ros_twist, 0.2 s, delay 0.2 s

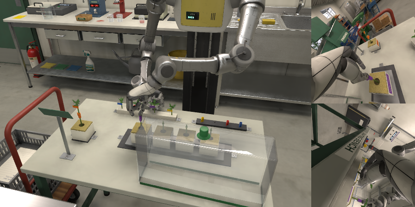R 451 -172 48, 97 17 -14, -17 98 5, 0, tips 18 42 122, 20 56 123, 7 48 69, -11 46 61. L 656 -191 158, 10 -6 -99, -41 91 -9, 6, tips 16 -35 135, 17 -67 136, 7 -47 80, -11 -44 71. Base. Camera 1500 142 776, -81 -24 -54, -27 96 -3

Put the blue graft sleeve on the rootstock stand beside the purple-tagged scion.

right_twist: {linear: {x: 0.014, y: 0.003, z: 0.218}, angular: {x: 0.02, y: 0.03, z: 0.00}}
right_gripper: {position: 0.000}
right_thumb: {thumb_x: 0.000, thumb_y: 0.000, thumb_z: 0.000}
right_index: {index_x: 0.000, index_y: 0.000, index_z: 0.000}
right_middle: {middle_x: 0.000, middle_y: 0.000, middle_z: 0.000}
right_ring: {ring_x: 0.000, ring_y: 0.000, ring_z: 0.000}
left_twist: {linear: {x: -0.140, y: 0.167, z: -0.035}, angular: {x: -0.02, y: 0.05, z: 0.14}}
left_gripper: {position: 0.008}
left_thumb: {thumb_x: 0.002, thumb_y: -0.010, thumb_z: -0.006}
left_index: {index_x: 0.000, index_y: 0.000, index_z: 0.000}
left_middle: {middle_x: 0.000, middle_y: 0.000, middle_z: 0.000}
left_ring: {ring_x: 0.000, ring_y: 0.000, ring_z: 0.000}
cmd_vel: {linear: {x: 0.000, y: 0.000}, angular: {z: 0.00}}
